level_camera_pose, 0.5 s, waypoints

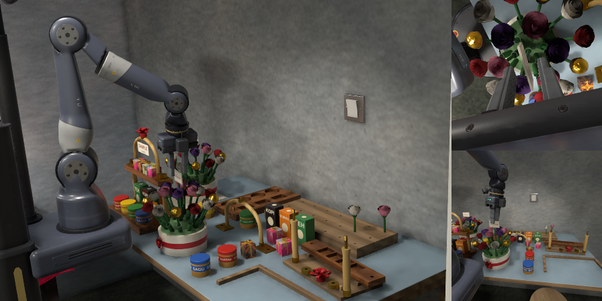R -176 485 1682, -8 98 16, 89 0 46, 30. Base. Camera 1557, -2 25 97, 100 7 0
R456621670492598516589500546030 B500500500

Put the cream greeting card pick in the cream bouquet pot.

R457600668492598516589499546097
